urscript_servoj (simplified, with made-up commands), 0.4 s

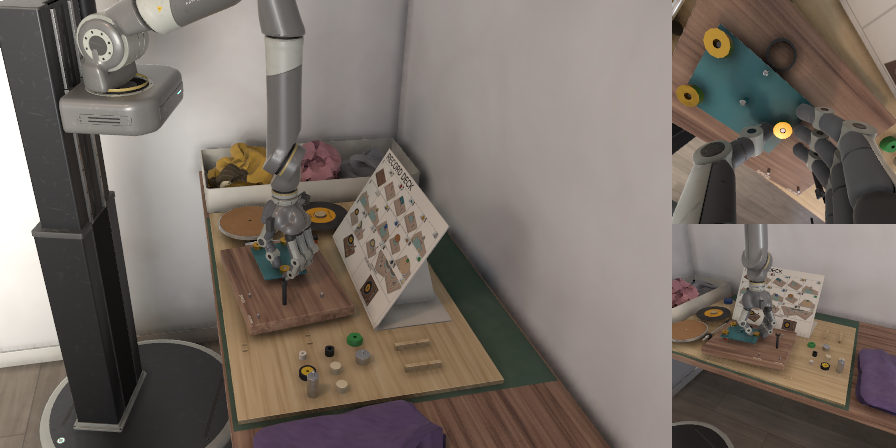R joints 10 58 -4 121 77 4 -62, 444 -96 97, 0 0 -100, 87 -49 0, 28, tips 0 -27 176, 30 24 178, 0 24 178, -30 25 178. Torso joints 970. Base. Camera 602 -1379 959, -3 87 -50, 100 5 3
servoj([0.1744, 1.0159, -0.0700, 2.1120, 1.3439, 0.0684, -1.0794])
rq_move(208)
set_thumb([0.000, -0.027, 0.176])
set_index([0.030, 0.024, 0.178])
set_middle([0.000, 0.024, 0.178])
set_ring([-0.030, 0.025, 0.178])
set_torso([0.970])
set_base([0.000, 0.000, 0.0000])

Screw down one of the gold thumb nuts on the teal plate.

servoj([0.2316, 1.0140, -0.0125, 2.1142, 0.8471, 0.0179, -1.5147])
set_thumb([0.000, -0.026, 0.176])
set_middle([0.000, 0.024, 0.179])
